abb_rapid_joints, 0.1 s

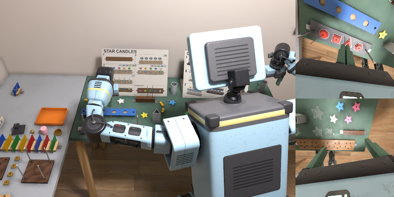R joints 137 81 -80 126 -70 111 -130, 351 -378 253, -1 0 -100, 0 -100 0, 110. L joints 120 73 -80 94 91 -100 16, 490 476 167, 1 0 -100, -10 -100 0, 2. Torso joints 382. Base. Camera -543 535 1164, 70 -19 -68, -24 -97 1
T_ROB_R: MoveAbsJ [136.8,80.6,-79.6,126.1,-69.8,110.9,-130.4], vmax, fine, tool0;
T_ROB_R: g_MoveTo 110.0;
T_ROB_L: MoveAbsJ [119.5,72.5,-80.3,94.2,91.1,-99.8,16.1], vmax, fine, tool0;
T_ROB_L: g_MoveTo 1.6;
Set_torso [382.2];
Set_base [0.0,0.0,0.0];

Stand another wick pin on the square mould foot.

T_ROB_R: MoveAbsJ [136.8,80.5,-79.6,126.0,-69.9,110.9,-130.4], vmax, fine, tool0;
T_ROB_L: MoveAbsJ [118.5,77.1,-79.6,94.6,91.0,-100.1,4.7], vmax, fine, tool0;
T_ROB_L: g_MoveTo 0.0;
Set_base [-0.2,0.1,0.0];
